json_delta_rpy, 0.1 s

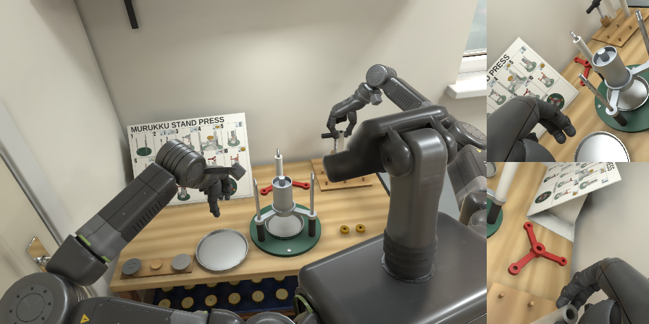R 646 -318 181, 0 0 -100, 57 82 0, 12, tips 16 35 124, 23 61 125, 5 63 125, -10 41 57, -22 41 51. L 426 180 258, 0 1 -100, -82 57 0, 44, tips 15 -17 124, 23 -76 125, 6 -76 125, -10 -40 66, -22 -39 59. Base. Camera -173 287 794, 78 -23 -58, -36 -93 -11

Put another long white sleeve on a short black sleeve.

{"right": {"position": {"x": -8.5, "y": 18.2, "z": 8.5}, "grip": 0.00}}
